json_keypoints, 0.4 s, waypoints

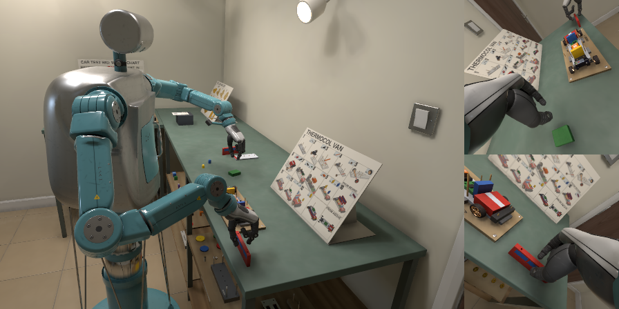R 438 -265 45, 0 0 -100, 97 23 0, 12, tips 15 27 125, 15 66 125, 6 43 74. L 446 268 112, 0 0 -100, -70 72 0, 8, tips 15 -30 124, 15 -63 126, 6 -44 74. Base. Camera 346 -1025 600, 6 94 -35, 100 -5 4
{"right": {"points": [438.3, -265.0, 165.2, 422.4, -268.9, 45.2, 453.7, -261.6, 45.1], "thumb": [14.8, 27.3, 124.7], "index": [14.9, 65.5, 125.0], "middle": [6.1, 43.4, 74.1]}, "left": {"points": [446.3, 268.0, 232.3, 436.4, 278.3, 112.3, 456.3, 257.9, 112.3], "thumb": [14.8, -30.2, 124.0], "index": [15.1, -63.5, 125.7], "middle": [6.2, -43.8, 73.8]}, "base": [0.0, 0.0, 0.000]}

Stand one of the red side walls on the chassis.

{"right": {"points": [437.5, -264.9, 156.3, 422.4, -268.9, 36.3, 453.8, -261.6, 36.4], "thumb": [15.0, 27.3, 124.8], "index": [14.6, 65.9, 125.0], "middle": [5.7, 43.4, 73.5]}, "left": {"points": [446.3, 268.1, 232.5, 436.5, 278.1, 112.5, 456.2, 257.9, 112.5], "thumb": [14.7, -30.3, 124.0], "index": [14.6, -63.6, 125.5], "middle": [6.6, -43.9, 73.4]}, "base": [0.0, -0.2, 0.000]}
